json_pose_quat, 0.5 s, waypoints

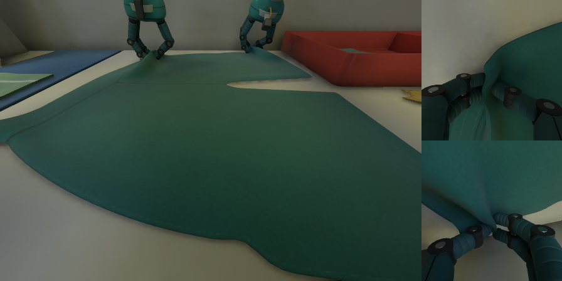R 805 -130 820, 48 15 -87, 1 98 18, 0, tips 0 -7 142, 12 9 145, -12 8 145. L 697 155 816, 25 7 -96, -4 -100 -8, 5, tips 0 8 138, 12 -13 142, -12 -14 142. Base. Head 0 38. Camera 182 0 923, 79 0 -62, 0 -100 0
{"right": {"position": [0.805, -0.130, 0.820], "rotation": [0.244, 0.028, 0.966, 0.084], "gripper": 0.000, "thumb": [0.000, -0.007, 0.142], "index": [0.012, 0.009, 0.145], "middle": [-0.012, 0.008, 0.145]}, "left": {"position": [0.697, 0.155, 0.816], "rotation": [0.039, -0.991, 0.025, -0.127], "gripper": 0.005, "thumb": [0.000, 0.008, 0.138], "index": [0.012, -0.013, 0.142], "middle": [-0.012, -0.014, 0.142]}, "base": [0.000, 0.000, 0.000], "head": [0.000, 0.663]}

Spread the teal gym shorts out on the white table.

{"right": {"position": [0.805, -0.131, 0.817], "rotation": [0.244, 0.025, 0.966, 0.077], "thumb": [0.000, 0.016, 0.127], "index": [0.012, -0.013, 0.133], "middle": [-0.012, -0.012, 0.134]}, "left": {"position": [0.697, 0.153, 0.814], "rotation": [0.039, -0.991, 0.025, -0.126], "gripper": 0.037, "thumb": [0.000, 0.028, 0.146], "index": [0.012, -0.024, 0.147], "middle": [-0.012, -0.027, 0.147]}}
